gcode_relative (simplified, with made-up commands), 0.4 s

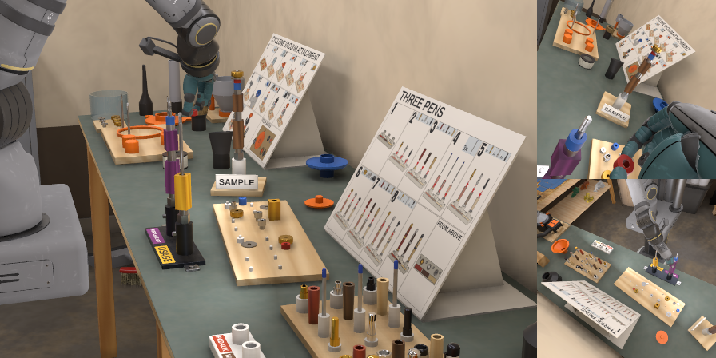R 401 287 1012, -18 16 -97, 59 81 2, 5, tips 15 25 90, 15 49 92, 6 36 59. Base. Camera 91 -1221 1339, 27 92 -28, 96 -29 -1

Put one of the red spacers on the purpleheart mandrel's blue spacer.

G91 G1 X-14.7 Y14.4 Z17.4 A0.1 B-0.1 C1.4 S2.2
M100 (thumb) -1.1 -0.7 0.7
M100 (middle) 0.0 0.0 -1.3
